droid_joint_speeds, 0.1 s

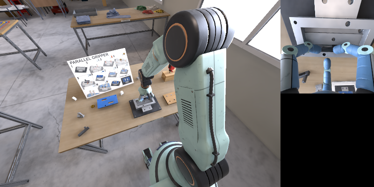R joints -3 24 117 -1 31 -58, 414 25 34, 0 0 -100, 47 88 0, 31, tips 0 -24 133, 20 12 132, -21 12 132. Torso joints 278. Base. Camera 41 187 658, 55 -19 -81, -32 -95 0

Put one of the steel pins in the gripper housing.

[0.00, 0.04, 0.00, 0.00, -0.04, 0.00, 0.78, 0.000, 0.000, 0.000, 0.000, 0.000, 0.000, 0.000, 0.000, 0.000, 0.000, 0.000, 0.000, 0.00]
